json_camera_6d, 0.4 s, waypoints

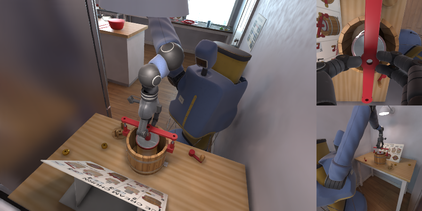R -45 101 650, -7 74 66, 35 -60 71, 28, tips 0 -27 158, 15 23 161, -15 24 161. Base. Camera 738, 8 -76 -65
{"arm": {"position": [-0.045, 0.101, 0.650], "rotation": [-0.932, -0.286, 0.221, 0.354, -0.604, 0.714], "gripper": 0.028, "thumb": [0.000, -0.027, 0.158], "index": [0.015, 0.023, 0.161], "middle": [-0.015, 0.024, 0.161]}, "base": [0.000, 0.000, 0.000]}

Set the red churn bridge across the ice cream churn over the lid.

{"arm": {"position": [-0.046, 0.107, 0.655], "rotation": [-0.932, -0.286, 0.221, 0.355, -0.603, 0.714], "gripper": 0.013, "thumb": [0.000, -0.005, 0.147], "index": [0.015, 0.003, 0.149], "middle": [-0.015, 0.003, 0.148]}, "base": [0.000, 0.000, 0.000]}
